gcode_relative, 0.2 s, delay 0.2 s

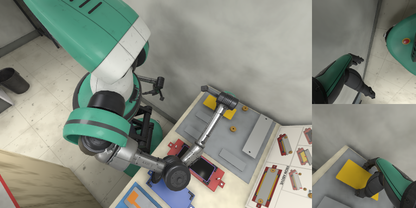R 528 87 885, 0 0 -100, 53 85 0, 67, tips 15 2 125, 24 85 126, 7 85 126, -10 40 59, -21 40 54. L 96 308 605, -80 -2 -60, -51 -51 69, 96, tips 15 12 123, 21 -106 124, 4 -106 125, -13 -107 122, -28 -104 102. Base. Camera 275 -340 1574, -10 50 -86, 99 13 -4

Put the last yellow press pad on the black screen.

T1 G91 G1 X-12.3 Y-28.4 Z19.3 A0.0 B0.0 C0.0 S52.4
T1 M100 (ring) 0.2 0.8 -1.0
